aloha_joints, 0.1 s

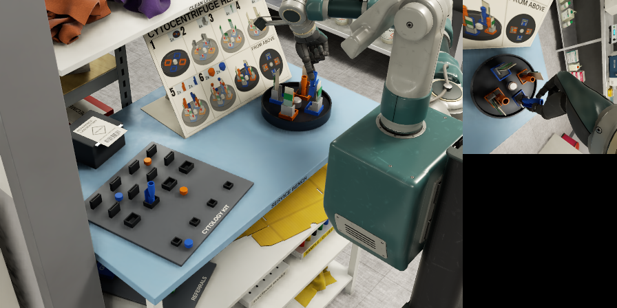R joints 97 60 -104 80 73 -95 72, 528 -424 130, -44 11 -89, 45 -83 -33, 4, tips 16 32 124, 16 58 126, 7 44 67, -10 42 60, -22 40 54. Torso joints 691. Base. Camera -343 834 1113, 52 -56 -64, -74 -68 0
[1.686, 1.050, -1.819, 1.404, 1.278, -1.655, 1.262, 0.04, 0.016, 0.032, 0.124, 0.016, 0.058, 0.126, 0.007, 0.044, 0.067, -0.010, 0.042, 0.060, -0.022, 0.040, 0.054, 0.691, 0.000, 0.000, 0.000]

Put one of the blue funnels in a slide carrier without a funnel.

[1.677, 1.003, -1.828, 1.348, 1.278, -1.711, 1.317, 0.00, 0.016, 0.038, 0.123, 0.017, 0.054, 0.125, 0.007, 0.044, 0.068, -0.010, 0.042, 0.059, -0.021, 0.040, 0.055, 0.691, 0.000, 0.000, 0.000]
